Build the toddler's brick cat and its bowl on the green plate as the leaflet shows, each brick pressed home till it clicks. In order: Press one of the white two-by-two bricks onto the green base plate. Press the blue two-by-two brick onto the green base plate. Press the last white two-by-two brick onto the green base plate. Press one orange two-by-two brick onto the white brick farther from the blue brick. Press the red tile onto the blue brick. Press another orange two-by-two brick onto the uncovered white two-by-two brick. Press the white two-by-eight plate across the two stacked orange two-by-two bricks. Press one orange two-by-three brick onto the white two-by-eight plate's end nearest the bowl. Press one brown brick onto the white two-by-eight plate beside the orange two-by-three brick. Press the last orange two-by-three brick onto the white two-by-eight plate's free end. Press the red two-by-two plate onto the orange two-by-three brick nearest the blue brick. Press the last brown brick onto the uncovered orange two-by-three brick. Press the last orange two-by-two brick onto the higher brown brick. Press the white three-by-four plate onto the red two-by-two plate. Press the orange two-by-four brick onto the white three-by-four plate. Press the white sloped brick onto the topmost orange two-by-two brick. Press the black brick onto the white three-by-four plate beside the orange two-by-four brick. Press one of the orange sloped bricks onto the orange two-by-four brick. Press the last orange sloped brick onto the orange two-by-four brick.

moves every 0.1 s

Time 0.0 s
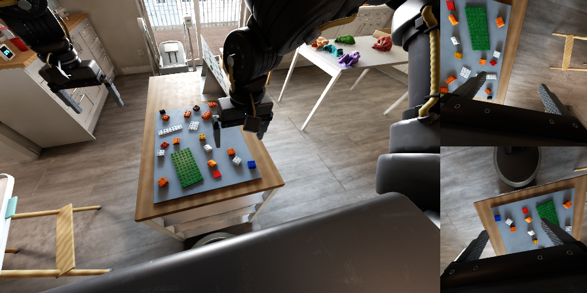C553 R513578316500600500403500476110e572497330 L406573344500600500403500476110e390496284 E486552

hold
R500497500 L500497500
R500491500e500491500 L500491500e500491500
R500482500e500482500 L500482500e500482500
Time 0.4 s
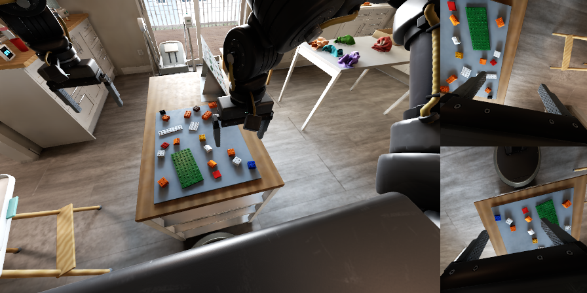C553 R513578316500600500403500476110e573498330 L406573344500600500403500476110e390497284 E486552

R500475499e500476499 L500475499e500476500
R500474499e501476499 L500474499e501476499
R500475499e501477499 L501475499e501477500
R500478500e500478500 L501478500e500478500
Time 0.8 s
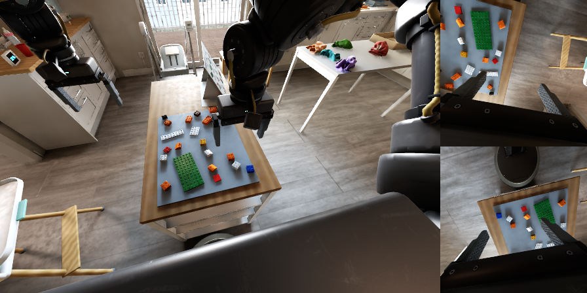C553 R513576316500600500403500476110e573497330 L406571344500600500403500476110e391496284 E486552

R500481501e499480501 L500481501e499480501
R500488501e499485503 L500487500e498484501
L500495500
hold
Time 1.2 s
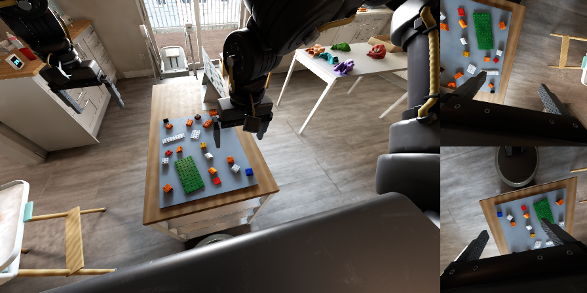C553 R513579316500600500403500476110e572497331 L406573344500600500403500476110e390496284 E486552

hold
L500499500
hold
R500499499 B500500499
B500500492
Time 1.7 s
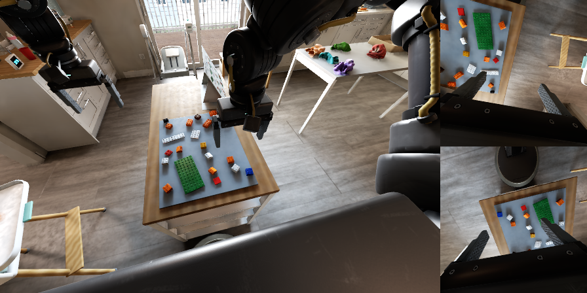C553 R513578316500600500403500476110e572497330 L406573344500600500403500476110e390496284 E486552

B500500482
B500500471
R503500500 B500500461
L503499501 B500500451
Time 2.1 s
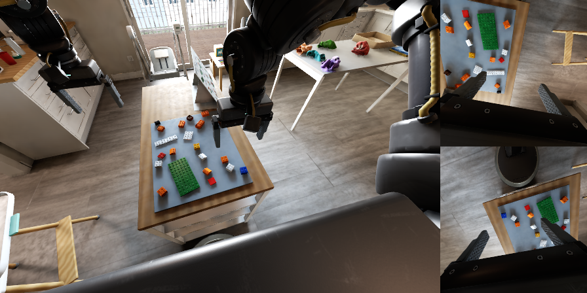C553 R513578316500600500403500476110e573497330 L406573344500600500403500476110e390496284 E486552

B500500444
B500500436
R501500500 L501500500 B500500430
B500500425
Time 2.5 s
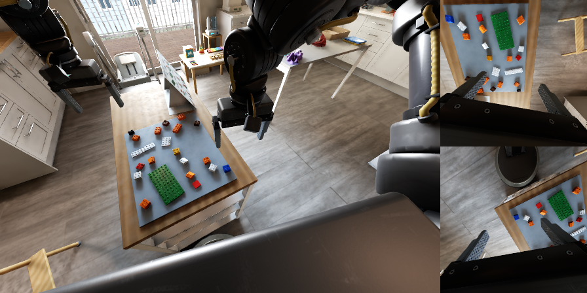C553 R513578316500600500403500476110e573497330 L406573345500600500403500476110e391496284 E486552

B500500422
B500500419
B500500417
R501499499 B500500419
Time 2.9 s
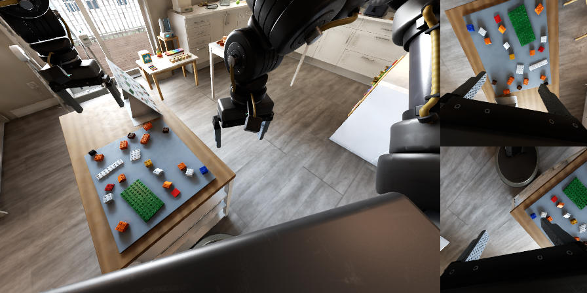C553 R513578316500600500403500476110e573497330 L406573345500600500403500476110e390496284 E486552

B500500420
B500500423
B500500428
B500500434
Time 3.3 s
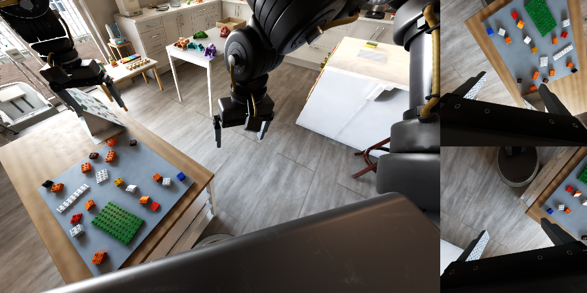C553 R513578316500600500403500476110e573497330 L406573345500600500403500476110e390496284 E486552

B500500441
B500500450
R498500499 B500500459
L498500499 B500500469
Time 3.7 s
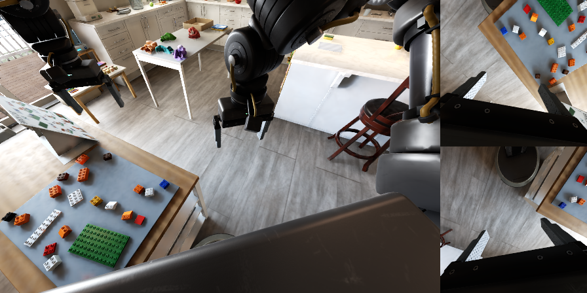C553 R513578316500600500403500476110e572497330 L406573345500600500403500476110e390496284 E486552

L498500499 B500500478
L498500499 B500500489
R498499500 L498500499
B500500499
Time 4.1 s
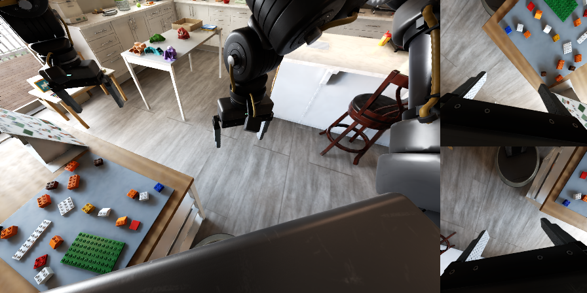C553 R513578316500600500403500476110e572497330 L406573344500600500403500476110e390496284 E486552

L499500499 B500500497
B500500495
B500500494
B500500492
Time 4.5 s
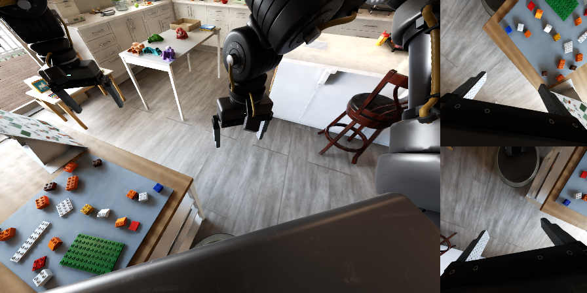C553 R513578316500600500403500476110e572497330 L406573344500600500403500476110e390496284 E486552

B500500491
B500500489
B500500488
B500500487
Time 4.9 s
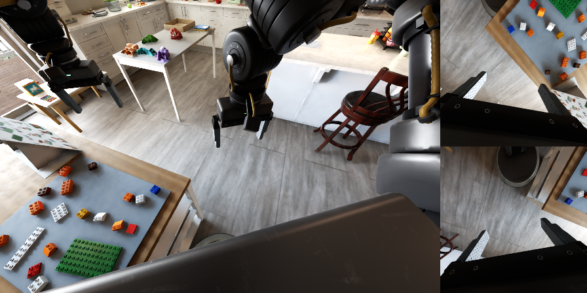C553 R513578316500600500403500476110e572497330 L406573344500600500403500476110e390496284 E486552

R501500500 B500500486
B500500485
B500500484
B500500484
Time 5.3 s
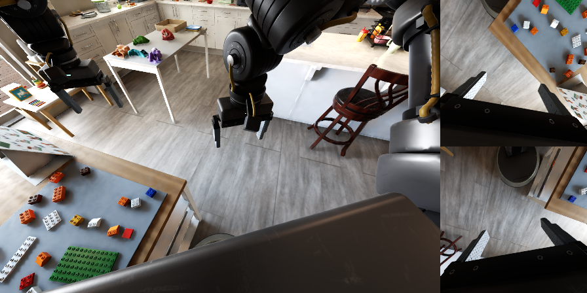C553 R513578316500600500403500476110e572497330 L406573344500600500403500476110e390496284 E486552

B500500483
B500500482
B500500482
B500500482
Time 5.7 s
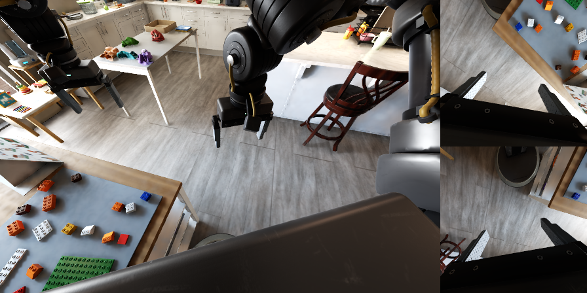C553 R513578316500600500403500476110e572497330 L406573344500600500403500476110e390496284 E486552

B500500482
B500500482
B500500483
B500500483
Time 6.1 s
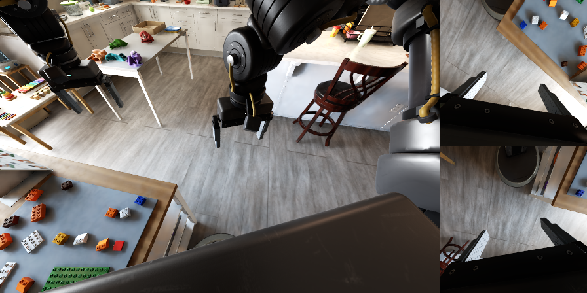C553 R513578316500600500403500476110e572497330 L406573344500600500403500476110e390496284 E486552

B500500483
B500500483
B500500484
B500500486
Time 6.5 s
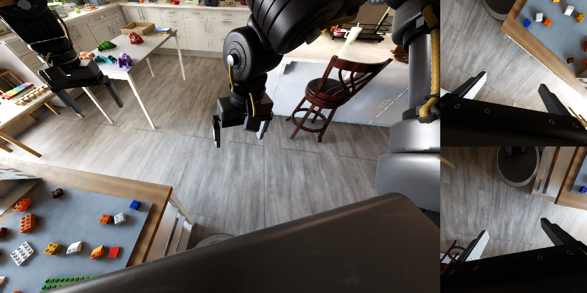C553 R513578316500600500403500476110e572497330 L406573344500600500403500476110e390496284 E486552

B500500487
B500500488
B500500489
B500500490
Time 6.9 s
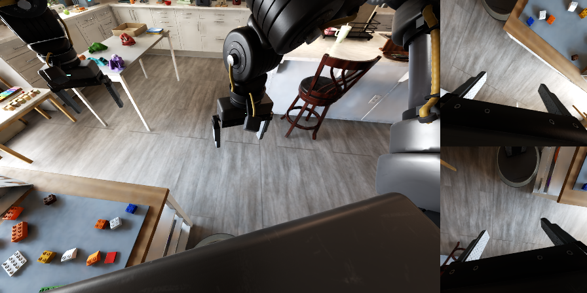C553 R513578316500600500403500476110e572497330 L406573344500600500403500476110e390496284 E486552

B500500491
B500500492
B500500494
B500500496
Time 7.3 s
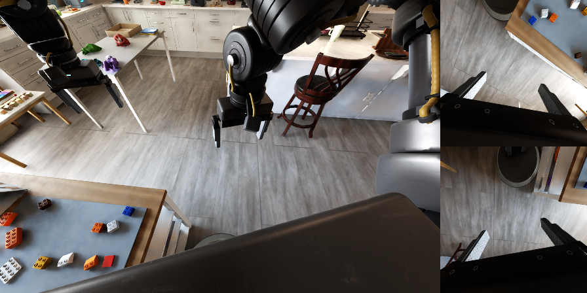C553 R513578316500600500403500476110e572497330 L406573344500600500403500476110e390496284 E486552

hold
hold
hold
hold
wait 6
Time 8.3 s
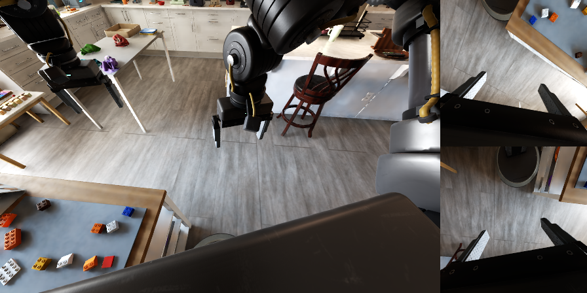C553 R513578316500600500403500476110e572497330 L406573344500600500403500476110e390496284 E486552

hold
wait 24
B496500500
B483500500
B469500501
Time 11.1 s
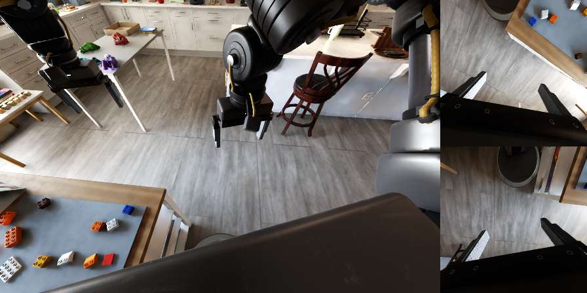C553 R513579315500600499403500476110e573497329 L406574344500600499403500476110e390496283 E486552

B462500501
B466500501
B478500500
hold
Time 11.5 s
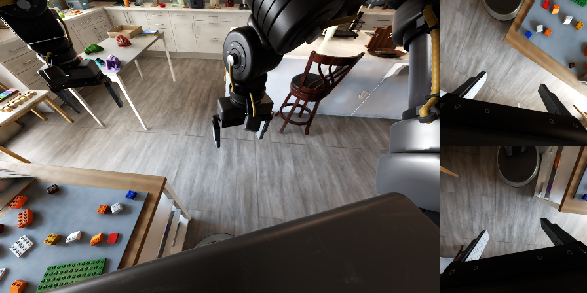C552 R513577317500600501403500476110e571497334 L406572345500600501403500476110e389496288 E486552

hold
hold
hold
hold
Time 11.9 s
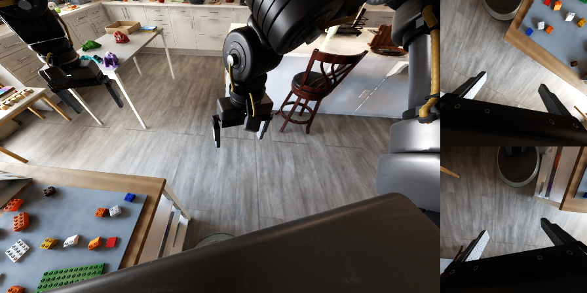C553 R513578315500600499403500476110e573497329 L406574344500600499403500476110e390496282 E486552

hold
hold
hold
hold
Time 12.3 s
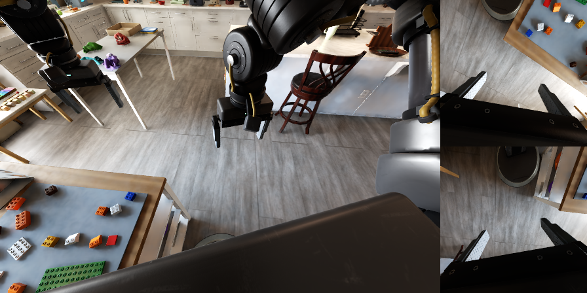C553 R513578316500600500403500476110e572497330 L406573344500600500403500476110e390496283 E486552

hold
B500500499
B500500494
B500500485
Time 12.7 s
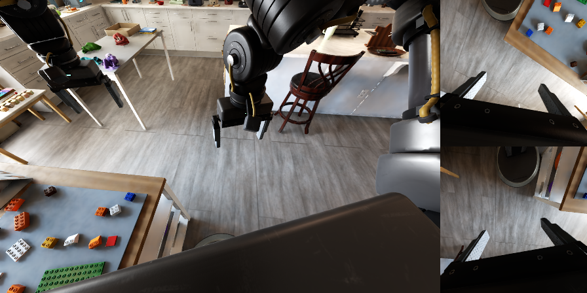C553 R513578316500600500403500476110e572497331 L406573344500600500403500476110e390496284 E486552

B500500474
L502501503 B500500463
B500500454
R503500499 B500500446
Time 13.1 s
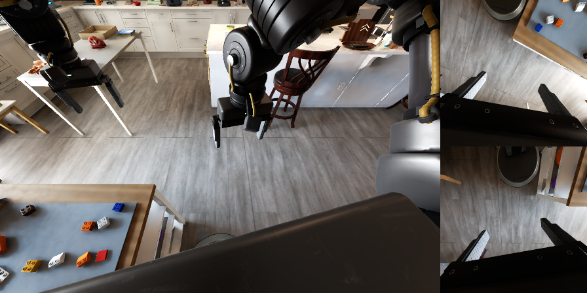C553 R513578316500600500403500476110e570497331 L406573344500600500403500476110e389496282 E486552

B500500438
L501499499 B500500431
B500500428
L501500501 B500500423
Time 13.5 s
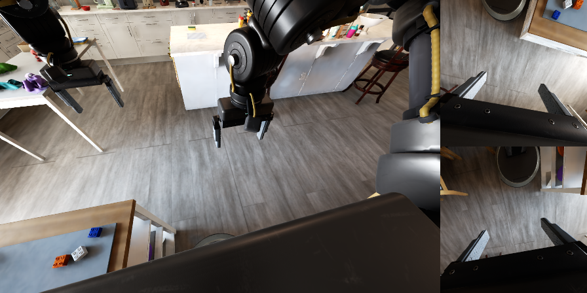C553 R513578316500600500403500476110e570497332 L406573345500600500403500476110e389496281 E486552

R501500500 B500500420
B500500418
L501499499 B500500418
B500500419
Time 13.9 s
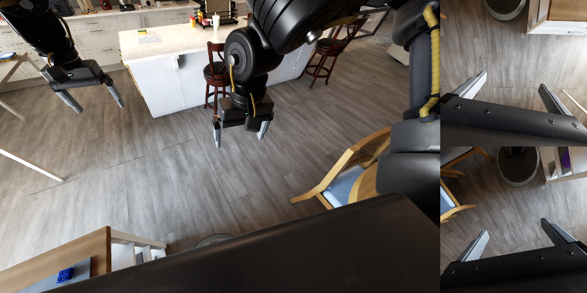C553 R513578316500600500403500476110e569497332 L406573345500600500403500476110e389496281 E486552

B500500423
B500500427
L499500499 B500500431
B500500437
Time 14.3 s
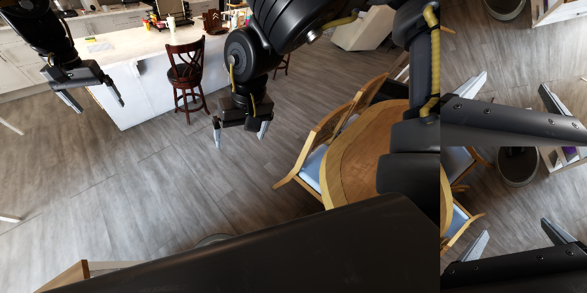C553 R513578316500600500403500476110e570497332 L406573345500600500403500476110e389496281 E486552

B500500446
L499500499 B500500455
B500500464
L498500499 B500500473
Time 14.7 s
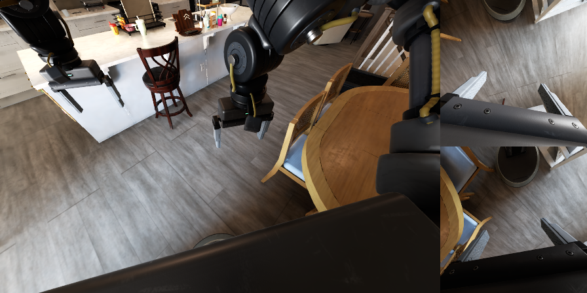C553 R513578316500600500403500476110e571497331 L406573345500600500403500476110e390496283 E486552

L498500499 B500500484
R498499500 L498500498
B502500501
B505500506
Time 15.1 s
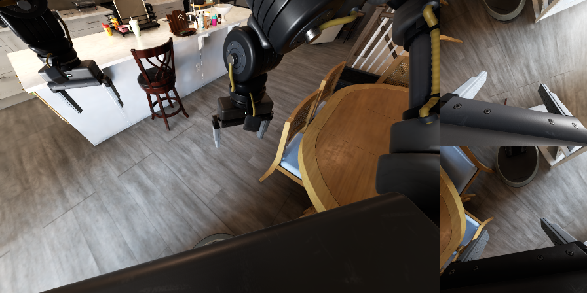C553 R513578316500600500403500476110e572497330 L406573344500600500403500476110e390496284 E486552

L499500501 B508500510
B512500514
R500501501 B516500517
B519500520
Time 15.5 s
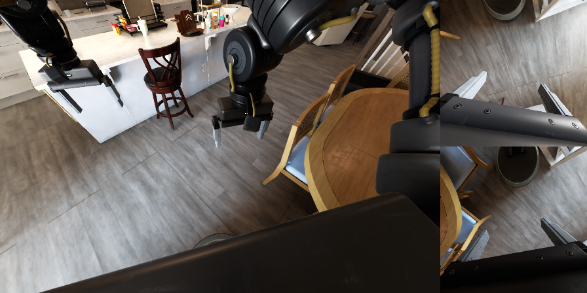C553 R513578316500600500403500476110e573497329 L406573344500600500403500476110e390496284 E486552

B522500524
L499500499 B525500528
R499500500 B528501532
B532501535
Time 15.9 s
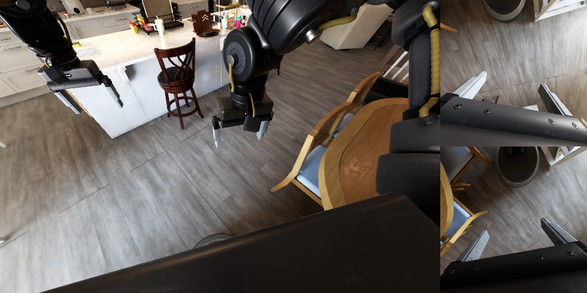C553 R513578316500600500403500476110e574497328 L406573344500600500403500476110e391496284 E486552

B535501538
B537501540
R499500501 B541502544
B545502547
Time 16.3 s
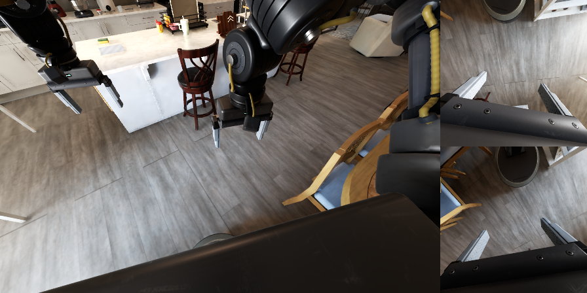C553 R512578316500600500403500476110e574497327 L406573344500600500403500476110e391496284 E486552

B547502550
L498501501 B549502553
B552503556
B554503558
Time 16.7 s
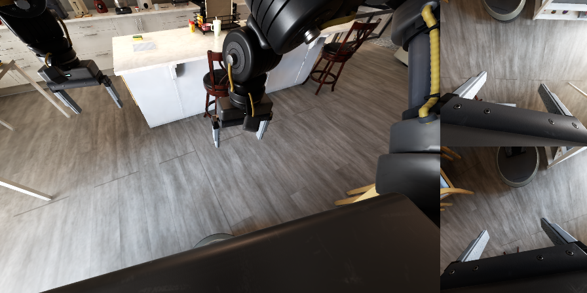C553 R512578316500600500403500476110e575497326 L405573344500600500403500476110e391496283 E486552

B557503560
B560503563
L498501501 B560504564
B563504568
